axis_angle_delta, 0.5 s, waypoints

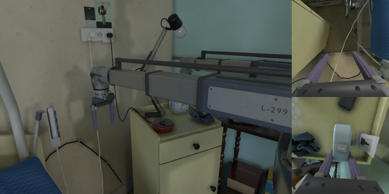R 701 -363 869, 0 0 -100, 92 -40 0, 40. L 793 170 869, 0 0 -100, 0 100 0, 80. Camera 82 632 1243, 66 -69 -28, -73 -69 -2

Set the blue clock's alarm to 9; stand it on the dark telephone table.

right position: 0.0 0.0 4.5; rotation: 0.47 0.83 0.29 0.1; gripper: 3.0
left position: 0.0 0.0 4.6
